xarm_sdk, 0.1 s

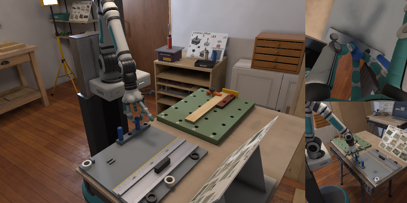R 408 -119 949, 24 -9 -97, -33 -94 0, 21, tips 0 -19 147, 113 -36 129, 11 15 147, -11 14 147, -113 -37 129. Base. Camera 1155 -700 1523, -65 60 -46, 70 72 -5
arm.set_servo_cartesian([407.8, -118.7, 949.2, -179.9, -15.0, -19.6])
arm.set_gripper_position(112)
arm.move_thumb(0.0, -18.5, 147.2)
arm.move_index(112.5, -36.4, 129.4)
arm.move_middle(11.3, 15.2, 147.4)
arm.move_ring(-10.6, 14.1, 147.0)
arm.move_little(-113.1, -36.5, 129.0)
base.move(0.0, 0.0, 0.0)

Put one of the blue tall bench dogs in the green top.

arm.set_servo_cartesian([407.7, -118.9, 948.8, -179.9, -15.0, -19.6])
arm.set_gripper_position(22)
arm.move_thumb(0.0, -5.5, 141.2)
arm.move_index(110.6, -35.9, 131.4)
arm.move_middle(4.3, 6.8, 141.9)
arm.move_ring(-5.6, 8.1, 142.5)
arm.move_little(-111.6, -36.0, 130.5)
